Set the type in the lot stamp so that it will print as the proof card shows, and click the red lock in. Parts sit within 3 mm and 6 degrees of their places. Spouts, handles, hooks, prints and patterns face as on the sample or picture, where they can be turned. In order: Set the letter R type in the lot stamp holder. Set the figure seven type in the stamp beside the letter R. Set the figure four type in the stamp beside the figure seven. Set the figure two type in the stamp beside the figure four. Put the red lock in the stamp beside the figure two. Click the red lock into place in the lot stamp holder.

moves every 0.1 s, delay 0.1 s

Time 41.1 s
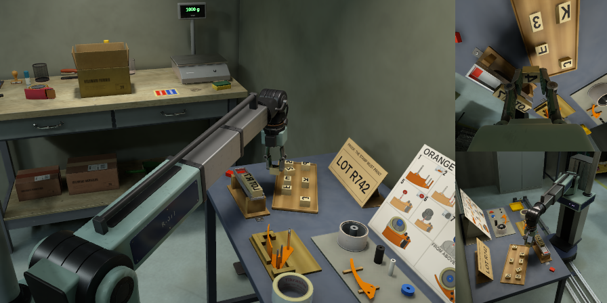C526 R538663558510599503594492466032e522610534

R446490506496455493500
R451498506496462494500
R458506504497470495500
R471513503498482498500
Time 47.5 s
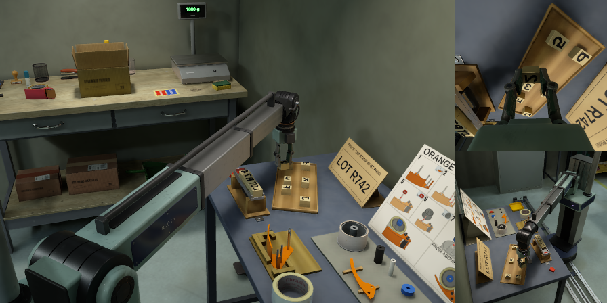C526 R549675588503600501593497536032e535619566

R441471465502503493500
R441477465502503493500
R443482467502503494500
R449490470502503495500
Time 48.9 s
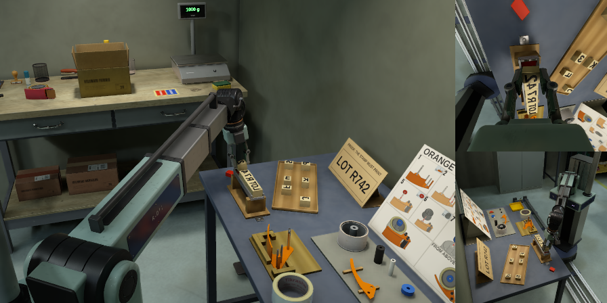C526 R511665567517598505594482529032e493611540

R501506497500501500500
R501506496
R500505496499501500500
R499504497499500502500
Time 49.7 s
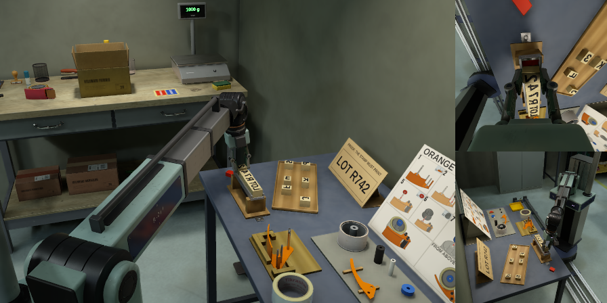C526 R512668565512599503595487528032e496614540

R503504498497500509500
R503503498498500506500
R502503499499500503512
R501502500
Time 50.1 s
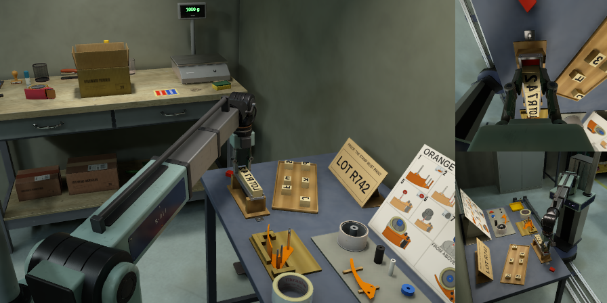C526 R513670564501600499596499529032e502615541

hold
hold
hold
hold
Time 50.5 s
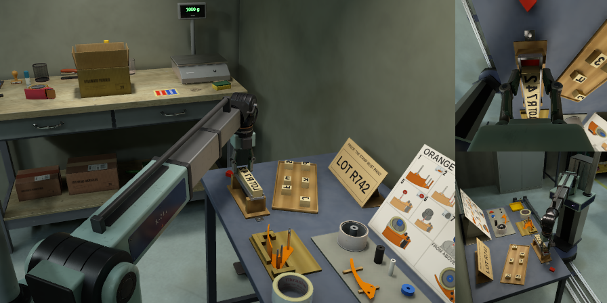C526 R513670564501600499596500529044e503615541

R500498500
R500492500e500492500
R500483500e500483500
R500474500e500474500
R500468500e501469500
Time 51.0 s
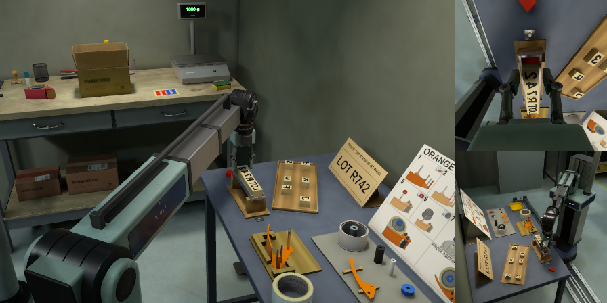C526 R513666564501600499596500529044e503612542

R500471500e500471500
R500472500e500472500
R500473500e500473500
R500476500e500475500
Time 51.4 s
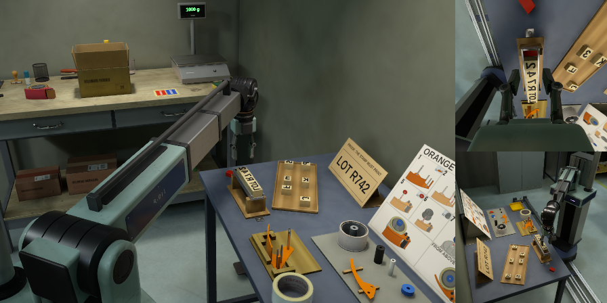C526 R513656564501600499596500529044e503602542

R500483500e500482500
hold
hold
hold
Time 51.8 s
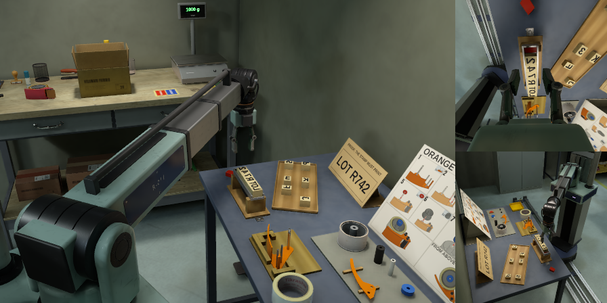C526 R513651564501600499596500529044e503595542

hold
hold
R497494500501498500504
R494489500502494499500
R489488500506484495500
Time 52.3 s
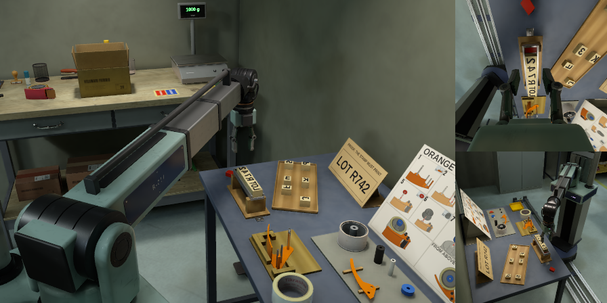C526 R513650564501600500595499530044e503595541

R485492500510471491500
R482500501513458485500
R480505501514449480500
R480510503514445474500
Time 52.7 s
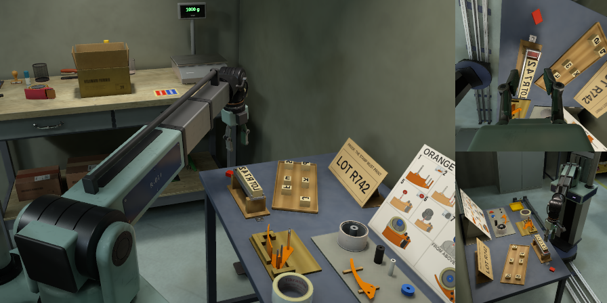C526 R508648564510599513578484561048e495593535

R480512504512444470500
R482515505510445465500
R483518507507447462500
R484521508505451459500
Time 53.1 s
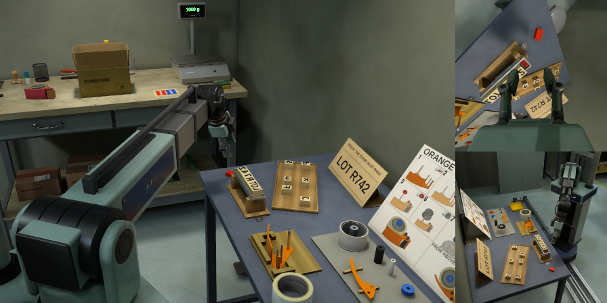C526 R501652566528588539513456589048e480601521

R485525510503454456500
R486529512501458454500
R488534516499462454500
R493541521498469457500
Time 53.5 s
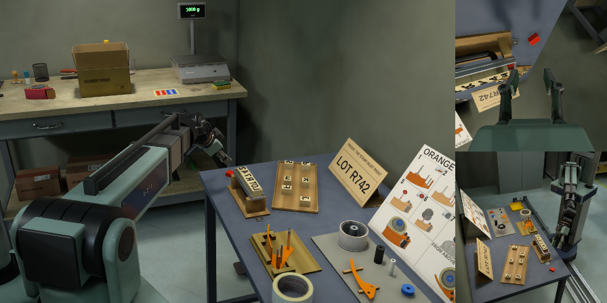C526 R496661570542568561444467576048e468618511

R497547525498476463500
R502549527498484475500
R506546526499492486500
R509536521
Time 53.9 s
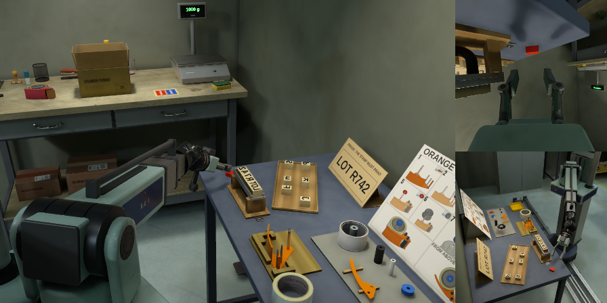C526 R495677578548551572418498557048e463639513

R508525515
R505513508
hold
hold
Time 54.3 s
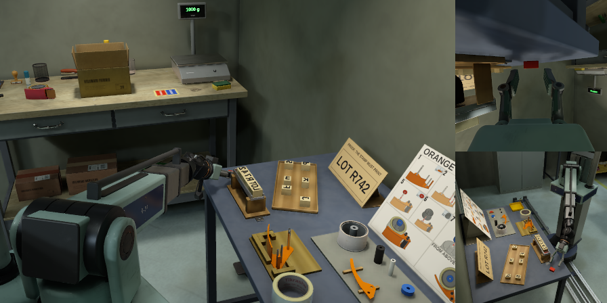C526 R498686583549549572417500556048e465650519

hold
R500500501
R501502503
R504505507
R507508511
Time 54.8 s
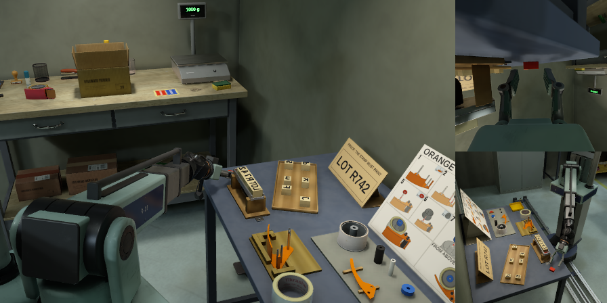C526 R498686584549550572417500556048e465650519

R509508512
R508507511500499500460
R505504507500500500460
R502502503500500500460
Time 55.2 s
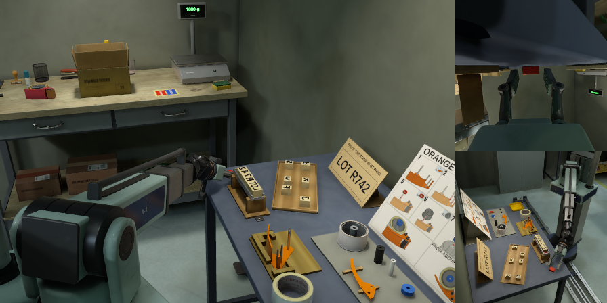C526 R501689588548550572417500556048e468652523

hold
R500500500500500500465
hold
R500499500
R501493499500501501500
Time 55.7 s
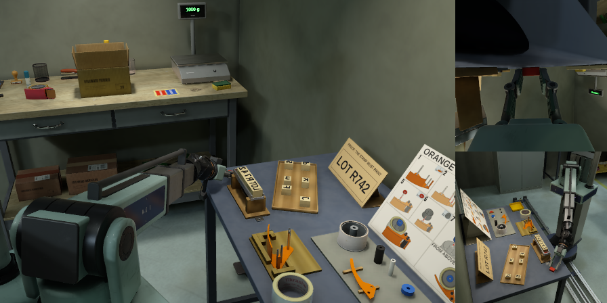C526 R501689588548550572417500556032e468653524

R501486498501503504500
R502481497504509513500
R503480496507517523500
R503481496511527533500
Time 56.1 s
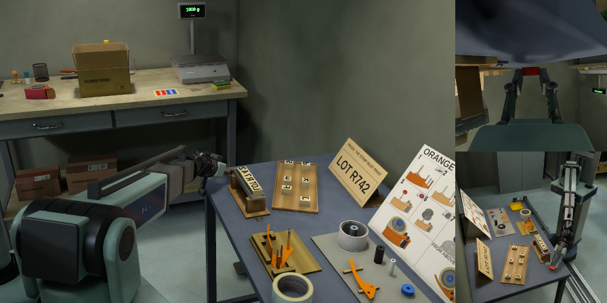C526 R501685587548551571419495559032e469649524

R503483495514535540500
R503485495516541543500
R504486495516545544500
R504488494516547542500
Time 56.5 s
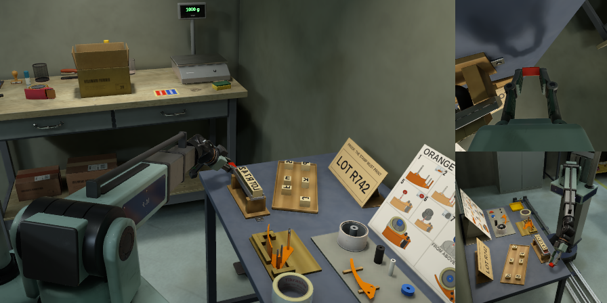C526 R502679586548562562458455579032e469638527

R503488495516550540500
R503489494515552537500
R503490495515554534500
R503490495515556531500
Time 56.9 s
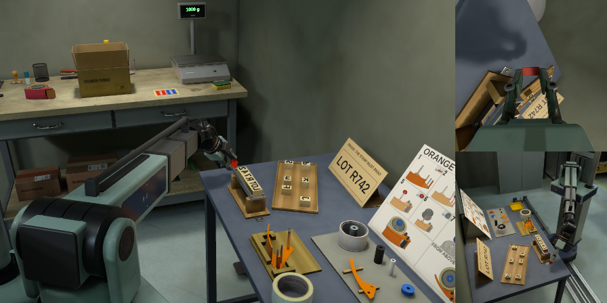C526 R504675584547575547532436570032e472628533

R503491495514558529500
R503491495514559526500
R503491495514560523500
R503492495513562519500
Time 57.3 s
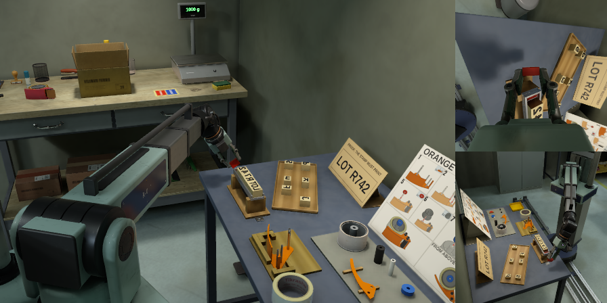C526 R505671582544585530585450517032e474621541

R503491495512563516500
R503492495512564513500
R503492494512565510500
R503492494511565506500
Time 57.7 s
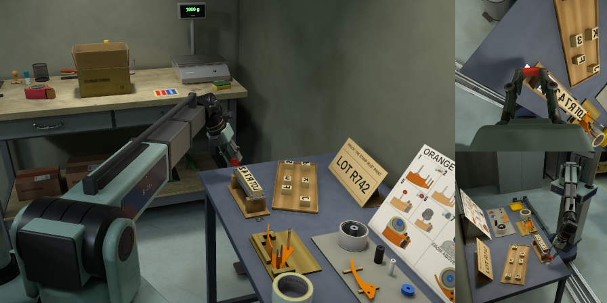C526 R506668580541591511579471446032e477616550

R503492494510565503500
R503493495509566500500
R503493495509566497500
R503493495508566493500
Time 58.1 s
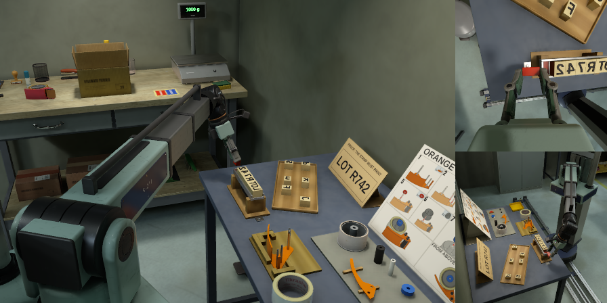C526 R507666578537593492517484403032e480612558

R503493494508565490500
R504494494507564486500
R504495494506561484500
R504496495504554484500
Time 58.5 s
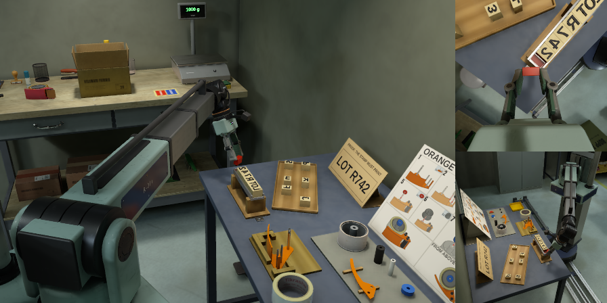C526 R508663576532591473442496418032e483611567

R503498495503545485500
R502501496502532489500
R502504496501520492500
R501505498
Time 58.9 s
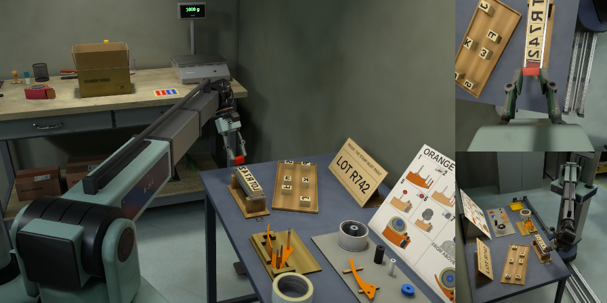C526 R509662574528587459408513463032e486612574

R501503499500504498500
hold
hold
hold
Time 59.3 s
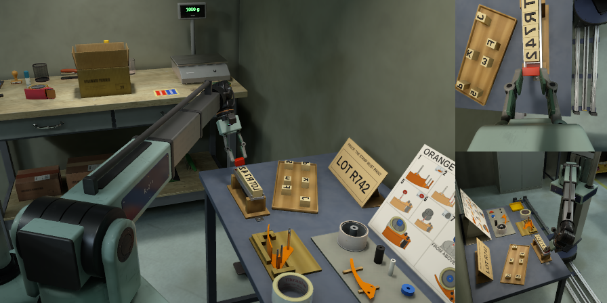C526 R509664574528586456406516471032e487614574

R500501499
R501502497501499501500
R501503495
R502503494502500501500
R501503494
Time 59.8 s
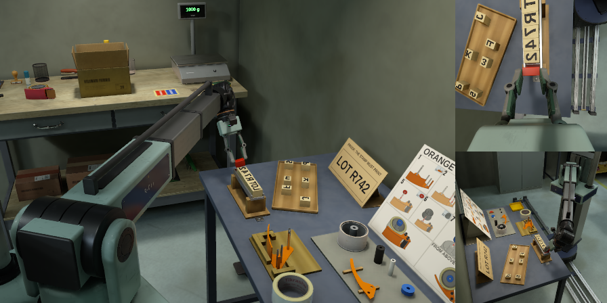C526 R509664573528586457406516471032e487614573

R502503494
R502503494
R501504496
R500505498
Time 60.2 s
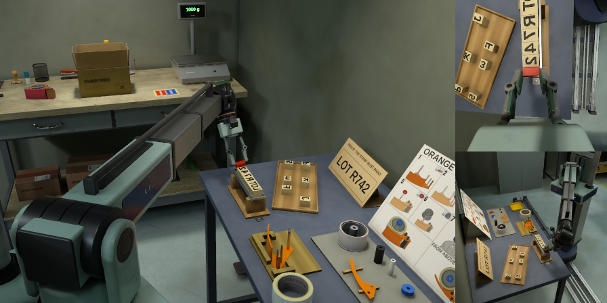C526 R510665571527587458405516471032e488615570

R500506498500500501500
R499505498499500503500
R500504499498500506500
R501504500497500509500
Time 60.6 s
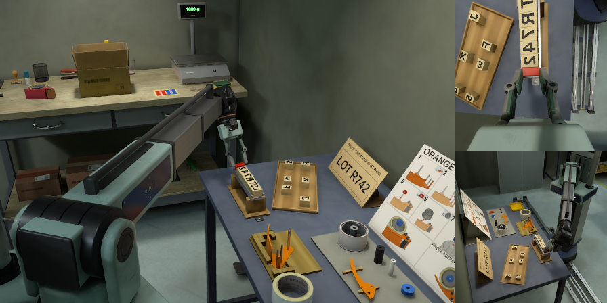C526 R510667571525587458405514471032e488616570

R502505500496500510500
R503505500496499510500
R502506500
R501506499498500504500
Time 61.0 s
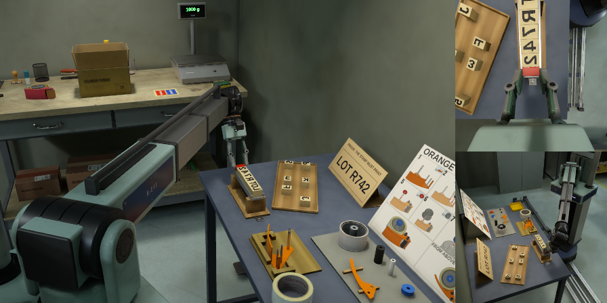C526 R511669571516588455404502471032e494617572

R500508499
R500510499
R500511499
hold
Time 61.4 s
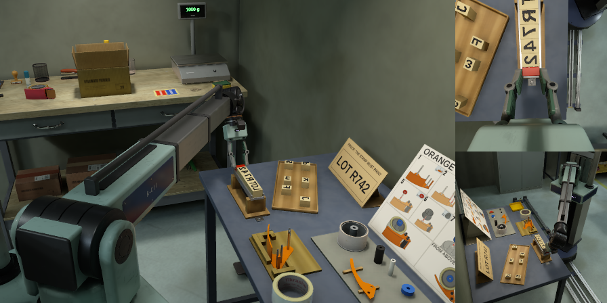C526 R511669571514587454404500471032e496618574

hold
R500505500
R500501500501500501510
R500500500
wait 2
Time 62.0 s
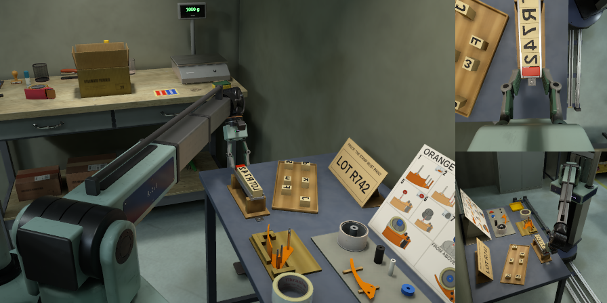C526 R511669571514588454404500471042e496618574

R500498500
R500494499
R501489496
R503488492499500499500
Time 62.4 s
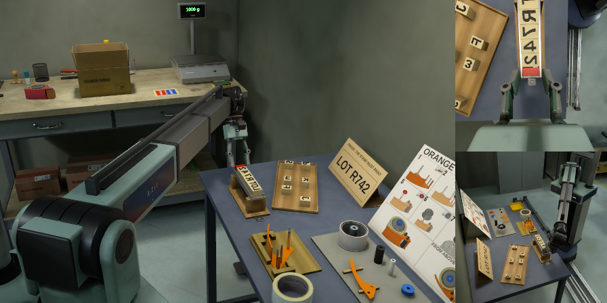C526 R511668571514588454404500471042e496617573

R504491488498500499500
R504495490
hold
hold
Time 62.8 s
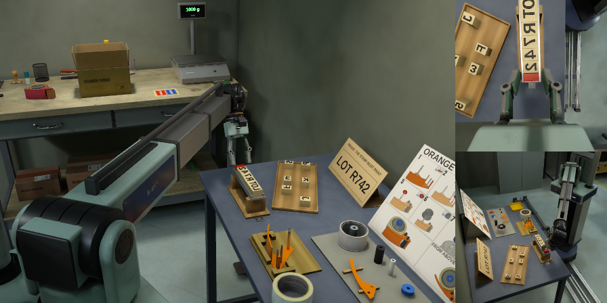C526 R512665568514587453404500471042e496614571

R500500500500500500460
R500500500500500500460
R500500500500500500460
hold
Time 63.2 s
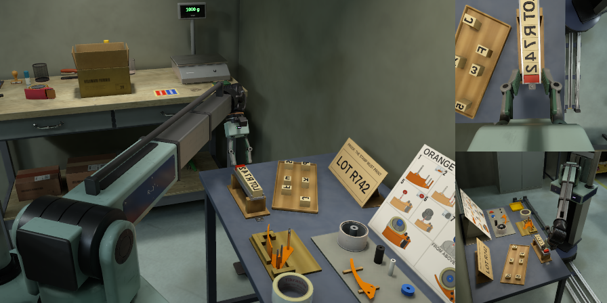C526 R512665567514587453404500471037e496614570

R500500500500500500471
hold
R500501500
R500503500
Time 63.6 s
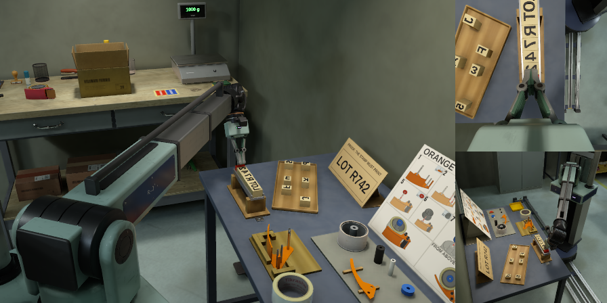C526 R512665567514587453404500471000e496614570

R500506500
R500510500
R500512500
R500514500
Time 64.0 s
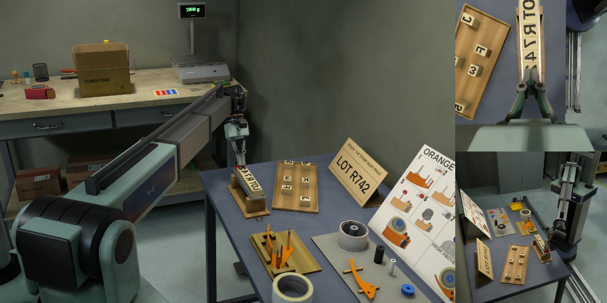C526 R512666567514587453404500471000e496616570

R500517501
R500518501
R500519500
R500520500
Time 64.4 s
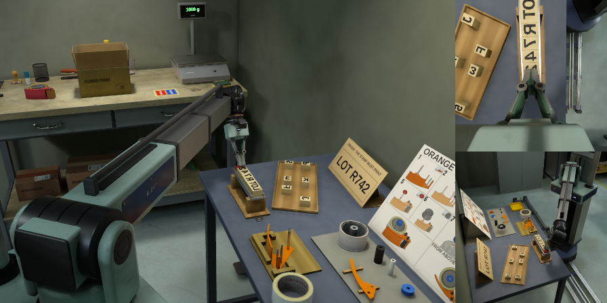C526 R512666567515587453404501471000e496616571

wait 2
R500508500
R500498500
R499488501501499501500
R499479503504500502540
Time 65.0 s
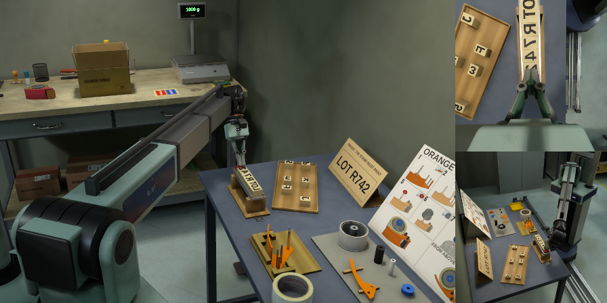C526 R512666567514587453404500471000e496616571

R496469509511500504540
R495465516518500506540
R493464521522500507540
R493466522522500507540
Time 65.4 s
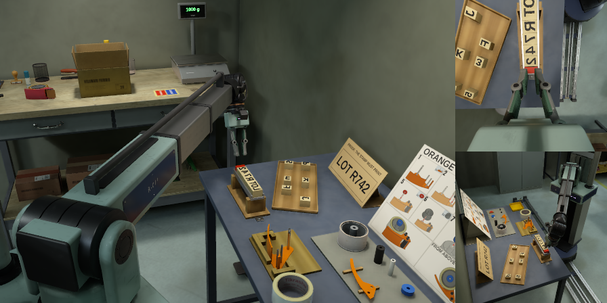C526 R511656571510593465404500471025e497605568

R495473518517500505540
R496480514510500503540
R497489507504500501540
R499495504501500501540
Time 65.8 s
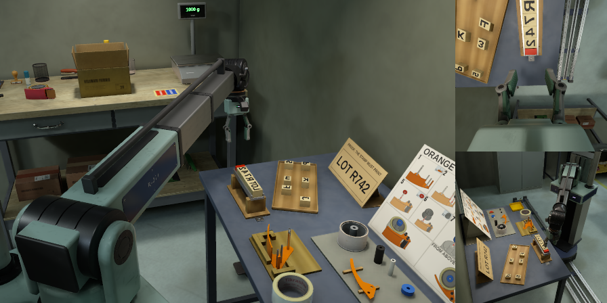C526 R509647577505598483404500471064e498593563

R500499501500500500519
hold
hold
hold
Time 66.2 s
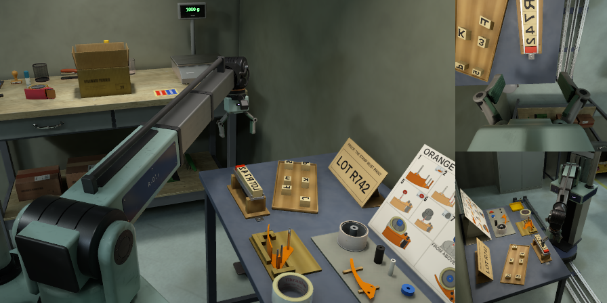C526 R509646578505599484404500471096e498592563

hold
hold
hold
hold
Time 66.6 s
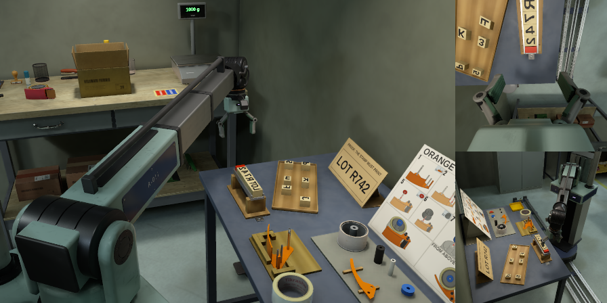C526 R509646578505599484404500471096e498592563

hold
hold
hold
hold
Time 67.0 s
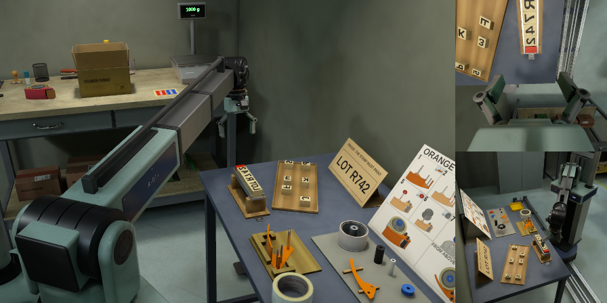C526 R509646578505599484404500471096e498592563

done
